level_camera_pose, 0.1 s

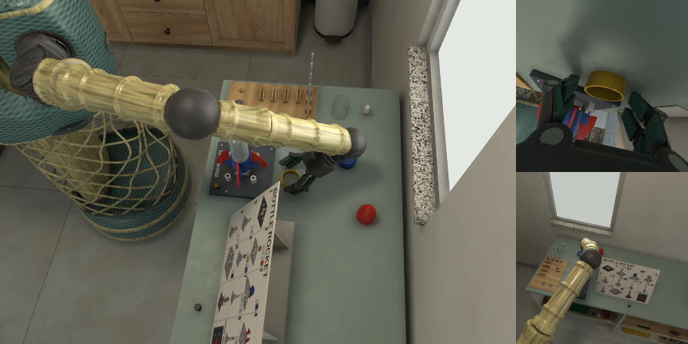R 24 1212 624, -74 67 -9, 12 0 -99, 82. Base. Camera 1236, -5 88 47, 100 6 0
R506803406426567491512500401082 B500500500

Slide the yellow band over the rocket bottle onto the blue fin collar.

R506803406426567491512500401054
